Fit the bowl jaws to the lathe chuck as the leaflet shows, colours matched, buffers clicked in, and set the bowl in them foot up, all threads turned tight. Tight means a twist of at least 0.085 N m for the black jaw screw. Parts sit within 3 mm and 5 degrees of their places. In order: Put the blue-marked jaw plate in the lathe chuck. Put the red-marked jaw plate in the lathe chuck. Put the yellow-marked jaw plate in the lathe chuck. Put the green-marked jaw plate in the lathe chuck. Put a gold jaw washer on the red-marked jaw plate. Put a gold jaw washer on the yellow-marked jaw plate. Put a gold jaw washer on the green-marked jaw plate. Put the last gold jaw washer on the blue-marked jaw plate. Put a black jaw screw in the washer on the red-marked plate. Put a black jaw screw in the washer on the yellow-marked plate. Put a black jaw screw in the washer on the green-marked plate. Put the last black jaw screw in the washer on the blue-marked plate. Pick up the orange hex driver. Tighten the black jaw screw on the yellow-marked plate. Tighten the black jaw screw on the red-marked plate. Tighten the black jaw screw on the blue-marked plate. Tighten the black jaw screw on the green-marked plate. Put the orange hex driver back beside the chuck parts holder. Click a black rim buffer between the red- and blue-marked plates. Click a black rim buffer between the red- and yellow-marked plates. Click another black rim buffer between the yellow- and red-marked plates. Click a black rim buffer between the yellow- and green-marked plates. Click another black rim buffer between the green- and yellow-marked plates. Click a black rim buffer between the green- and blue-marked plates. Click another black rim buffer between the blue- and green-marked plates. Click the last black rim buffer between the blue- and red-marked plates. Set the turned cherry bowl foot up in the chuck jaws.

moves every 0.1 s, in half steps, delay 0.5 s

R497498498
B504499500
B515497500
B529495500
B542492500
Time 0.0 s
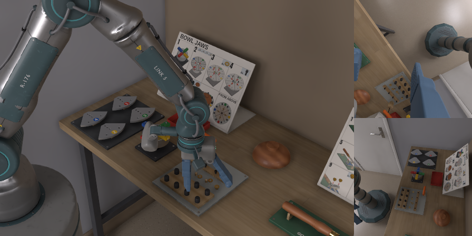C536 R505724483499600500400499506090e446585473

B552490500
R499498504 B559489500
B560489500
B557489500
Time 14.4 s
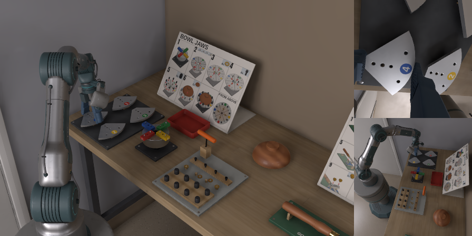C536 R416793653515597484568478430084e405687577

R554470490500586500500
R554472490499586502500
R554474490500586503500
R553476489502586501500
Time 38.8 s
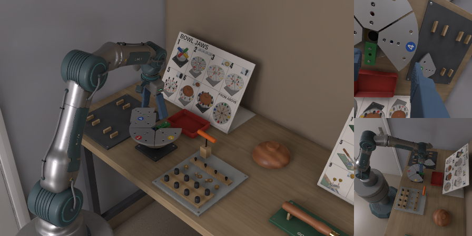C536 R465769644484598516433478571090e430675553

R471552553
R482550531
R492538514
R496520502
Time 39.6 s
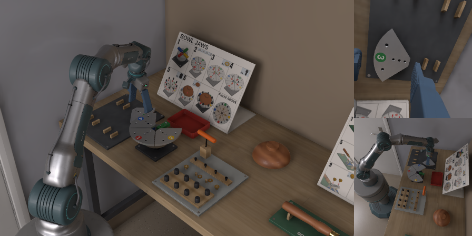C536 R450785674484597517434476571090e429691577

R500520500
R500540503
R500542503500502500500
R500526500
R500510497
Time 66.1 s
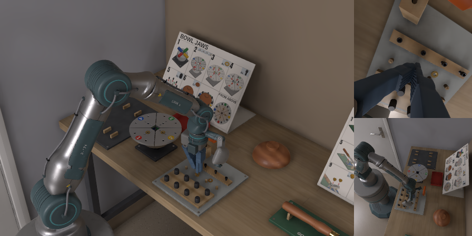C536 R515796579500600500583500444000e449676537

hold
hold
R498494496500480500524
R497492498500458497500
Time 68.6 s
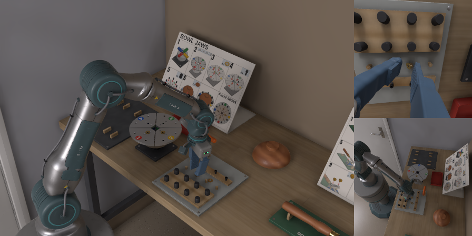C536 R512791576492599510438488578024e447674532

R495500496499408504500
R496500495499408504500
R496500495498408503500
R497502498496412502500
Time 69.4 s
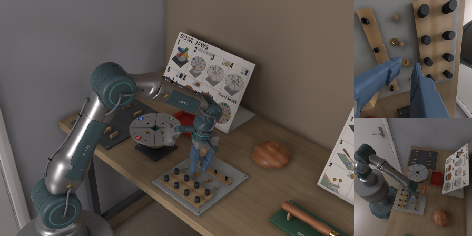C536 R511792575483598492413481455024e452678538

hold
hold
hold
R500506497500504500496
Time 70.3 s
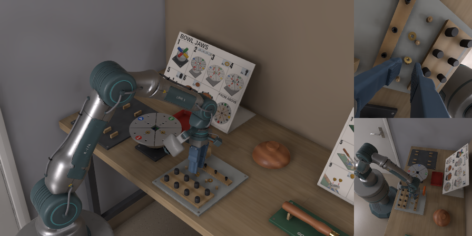C536 R511794575488598483445479419024e452679541

hold
hold
R497502498500500500494
hold
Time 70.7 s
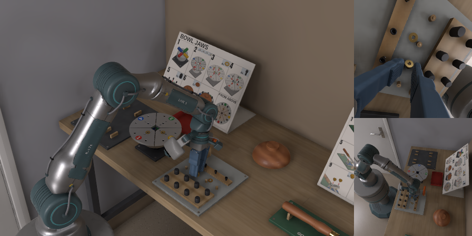C536 R511799575488598483443479421020e454681543

hold
hold
hold
R497502498500500500496
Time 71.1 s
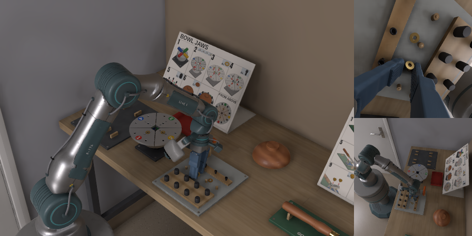C536 R511800575488598483443479420020e454681543

hold
hold
R497480498
R496458499
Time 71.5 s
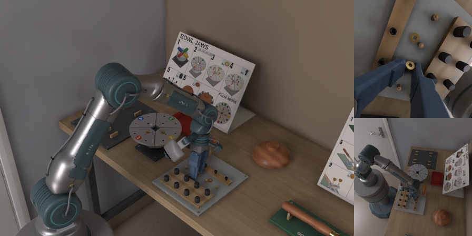C536 R511800575487598483443479420017e455681543

R492436507
R485430517
R473430537
R462434556
R451442573500500500500
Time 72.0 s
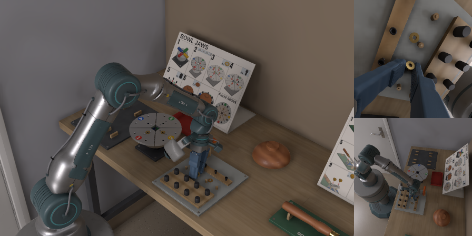C536 R511797575487598483443479420016e453680542

R447452580
R443462585
R442470586
R442478589
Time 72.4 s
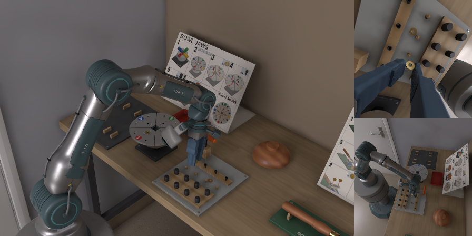C536 R507784581488598483443479420016e446676542

R442484589
R444492583
R449498574
R463506555
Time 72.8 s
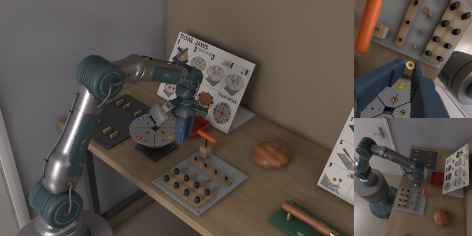C536 R498775596488598483443479421016e442676546

R475512534
R488508516
R495502504
hold
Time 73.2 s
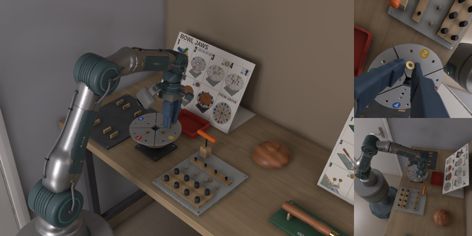C536 R485772617488598482443479421016e438679556

hold
R498504499
R498510499
R497514498
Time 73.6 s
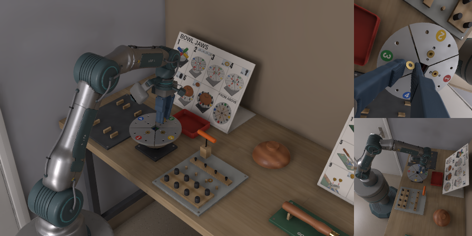C536 R480774624488598482443479421016e438681559

R497512498500500500510
R498506499500500500503
hold
hold
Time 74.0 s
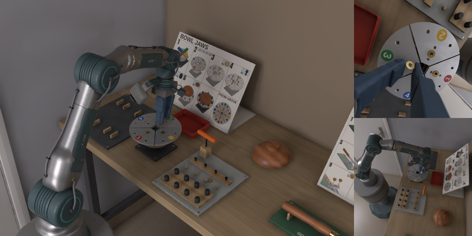C536 R480774624488598483443479420016e438681559

hold
hold
hold
hold
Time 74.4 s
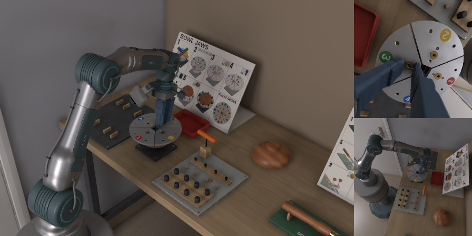C536 R480777624488598483443479421025e438681560

R498484496
R498468496501502498536
R504464491501516498500
R511472481503534500500
R520484470503558500500
R524490463502574497500
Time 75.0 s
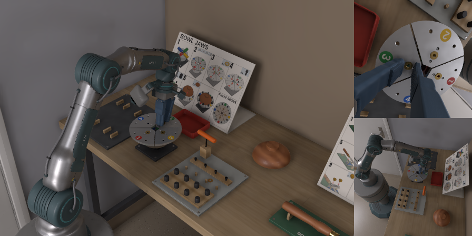C536 R480777624488598483443479421020e438682560

R528496458502584497500
R529500457502588497500
R530502455501588496500
R529504457501588496500
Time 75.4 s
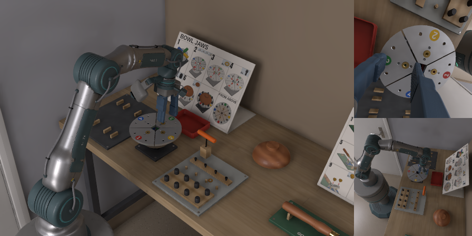C536 R482771621486598486430480431056e438680557

R529506457501590496500
R529506457499590494500
R529508457498588496500
R531508458498588496500
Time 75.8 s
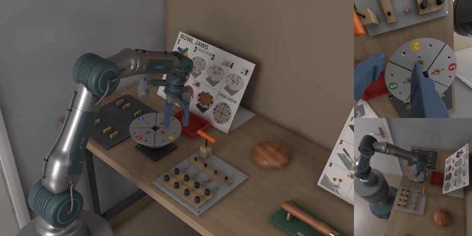C536 R490771612483599499402483494056e439675547

R531510458498590496500
R531510458496590495500
R531510458495588496500
R529512460497588498500
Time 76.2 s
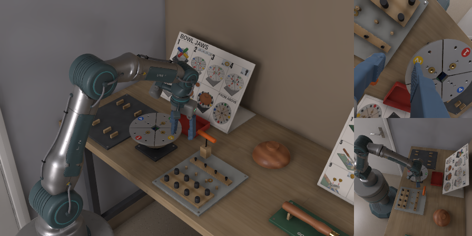C536 R496773603488599507418486556056e438672540

R531512458496588499500
R529512457496590499500
R531514458496590499500
R529514460494588501500
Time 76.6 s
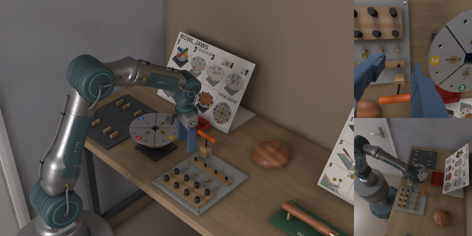C536 R503776594496600509471490595056e438671535

R532516459496588502500
R532516459496590502500
R531516458498590503500
R531518458498588503500
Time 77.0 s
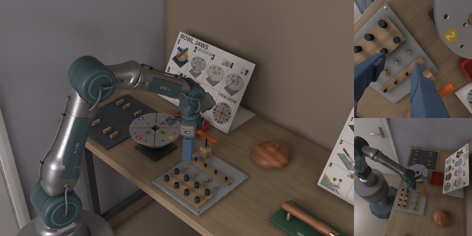C536 R509779587501600507528493596056e439670534

R529522460498584503500
R527522463499576502500
R520520473499558502500
R514516481499538502500
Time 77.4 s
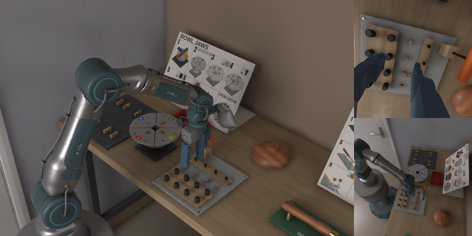C536 R517783577502600502586497551056e444673533

R504510491500520500500
hold
R497496498
hold
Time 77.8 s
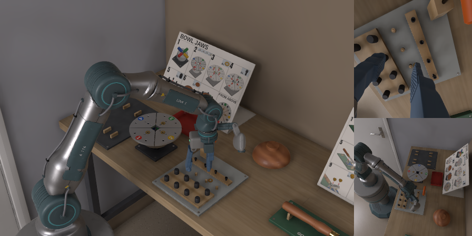C536 R523789570500600500600500499056e450675533

R498498499500500500460
R500506500500500500460
R502516501500500500460
R502522501500500500463
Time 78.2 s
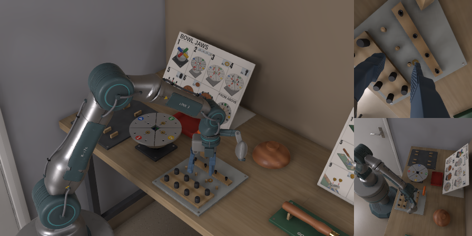C536 R524790569500600500599500490056e451676533

R499522502
R498520499
R498520499
R498520499
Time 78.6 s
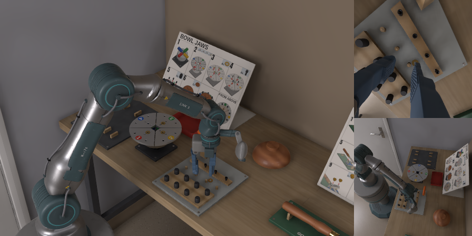C536 R525792569500600500599500490015e452676533

R497518498
R498510493
R498502486
R499502482
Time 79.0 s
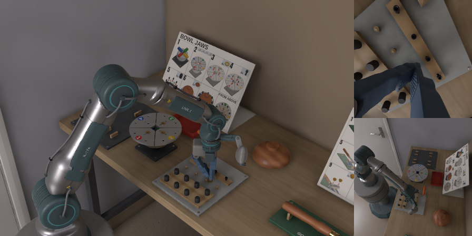C536 R525797570500600500599500490000e454678534

R499502482
hold
hold
hold
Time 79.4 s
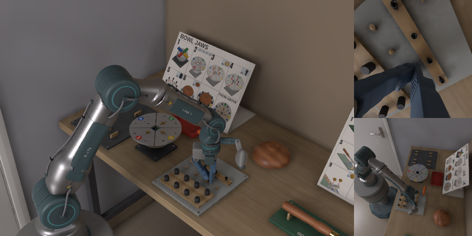C536 R525799569500600500599500490000e455679535

R498500496
R498492496
R497470498
R498450499500500500540
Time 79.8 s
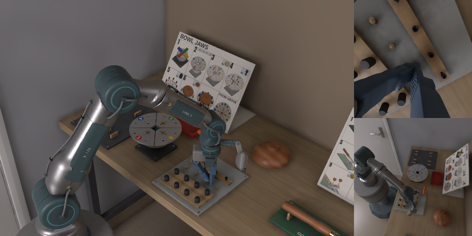C536 R525799567500600500599500490000e455678534

R504452498500512500540
R511470495500524500540
R514488495500528500540
R512496494500524500531
R505498496500514500500
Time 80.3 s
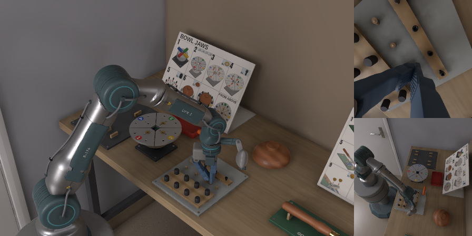C536 R525794567500600500599500490000e453677533

hold
hold
hold
R501506498500502500460
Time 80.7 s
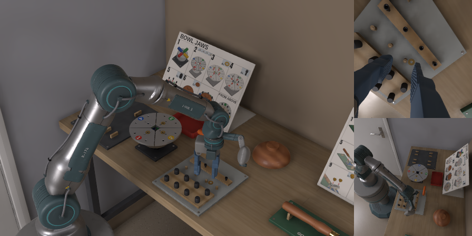C536 R527791566500600500597500474047e453676532

R501514498500502500460
R504518498500502500460
R501518498501504498461
R500520497
R498522499
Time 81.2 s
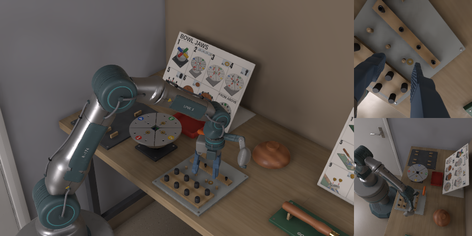C536 R528791566500600500595500470055e454677532

R498522499
R496520499
R490510500
R483502503
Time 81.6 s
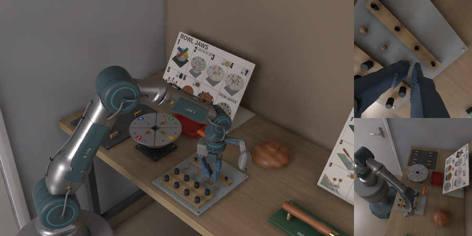C536 R529795566500600500595500468000e455678533

hold
hold
hold
R494498501
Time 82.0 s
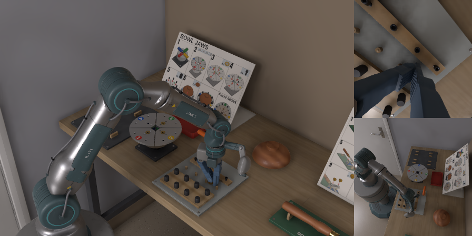C536 R529800566500600500595500468000e457680534

R494496501
R494492501
R494490498
R493488500
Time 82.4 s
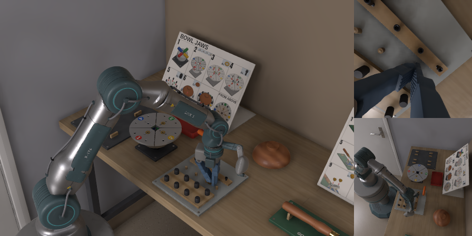C536 R527800566501600500595499468000e456679534

R490488500
R489488502
R486490502
R483492503
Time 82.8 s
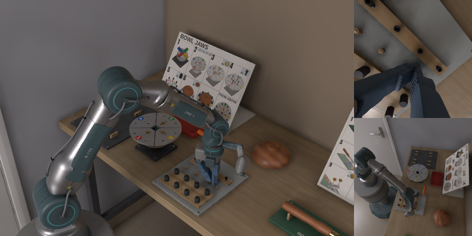C536 R527799566501600500595499468000e456679534

R482494501
R480496503
R483498503
R488500503
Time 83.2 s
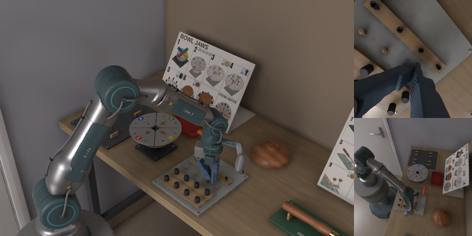C536 R526797567501600500595499468000e454678533

R490500500
R493498500
R494492498
R496482499
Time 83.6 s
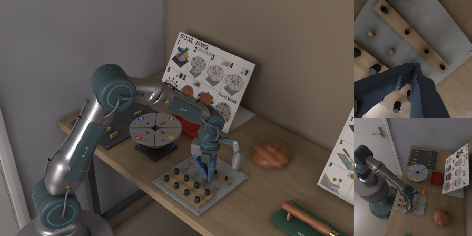C536 R523795568501600500595499468000e452677533

R497474498
R498480499
hold
hold
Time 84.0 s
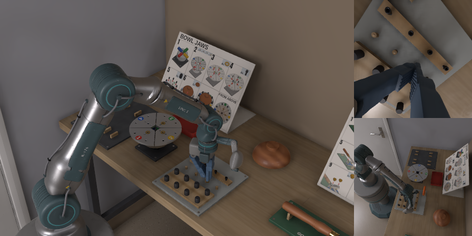C536 R522796568500600500595500468000e452676533

hold
hold
R497494498498480499524
R497492498498458499500
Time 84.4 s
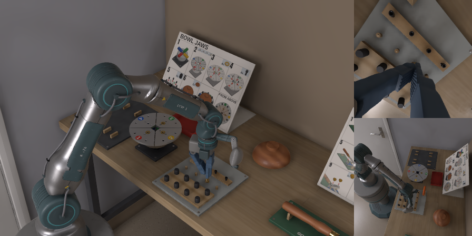C536 R522792568500600500595500468000e450675532

R497494498500436497500
R497496498501420496500
R495496496501412496500
R496496495501410496500
R496496495501408496500
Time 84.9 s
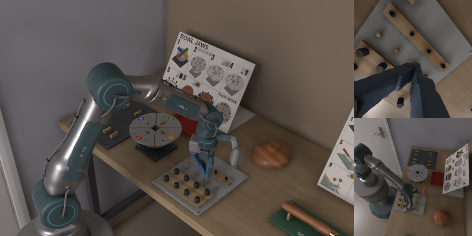C536 R522792568500600500597499477000e450675532

R496496495502408497500
R496498495502408497500
R496498495504408498500
R496498495504408498500
